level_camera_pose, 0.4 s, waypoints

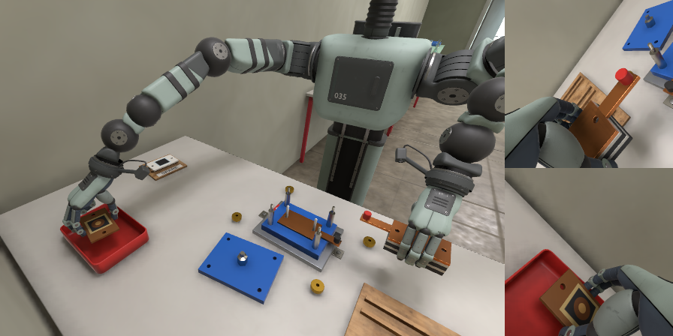R -334 401 387, -1 100 -2, -70 -2 -72, 52, tips 14 8 105, 20 72 105, 5 72 105, -8 37 47. L 293 353 297, 1 100 0, 62 -1 78, 50, tips 13 -8 104, 17 -71 105, 4 -70 105, -11 -70 102. Base. Camera 1239, 1 54 84, 100 -2 0
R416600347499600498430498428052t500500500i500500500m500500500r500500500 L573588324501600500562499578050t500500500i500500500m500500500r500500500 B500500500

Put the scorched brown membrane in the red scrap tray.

R417608347499600498430498428037t501512499i499494500m500494499r500499501 L573588324500600499562500578037t500476496i501514498m500509498r500504500
